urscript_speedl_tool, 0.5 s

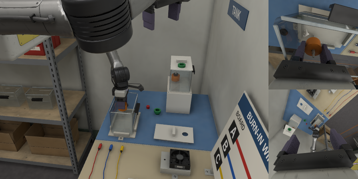R 80 156 683, 1 99 15, -77 11 -62, 94. L -75 656 970, 0 100 0, -16 0 -99, 45. Camera 750, -1 51 86, 100 2 0

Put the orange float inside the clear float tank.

speedl(in_tool([0.000, 0.000, 0.000, 0.00, 0.00, 0.00]), a=5) # right
rq_move(0) # right
speedl(in_tool([0.000, 0.000, 0.000, 0.00, 0.00, -0.02]), a=5) # left
rq_move(92) # left
